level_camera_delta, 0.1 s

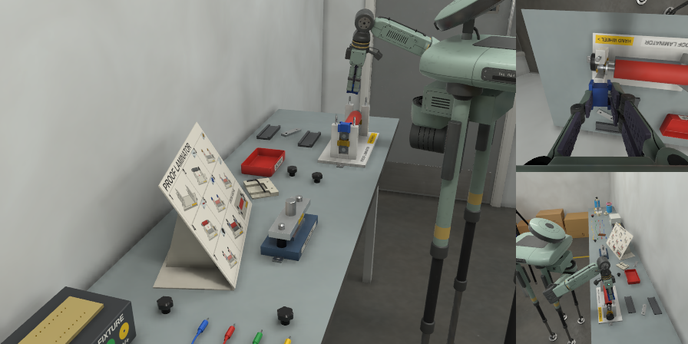R 352 516 1950, -8 98 16, -28 13 -95, 28. Base. Camera 735, -1 41 91, 100 3 0

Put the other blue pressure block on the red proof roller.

R519523508483507492492 B500500500
